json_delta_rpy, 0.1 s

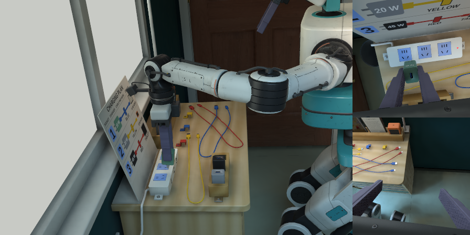R 327 -250 278, 46 23 -85, 19 -97 -16, 128. L 469 446 103, 2 0 -100, 22 -97 0, 28. Camera 34 1361 709, 36 -82 -44, -93 -35 -10

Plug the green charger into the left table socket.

{"left": {"position": {"x": 10.4, "y": 8.2, "z": -3.4}, "grip": 0.00}}
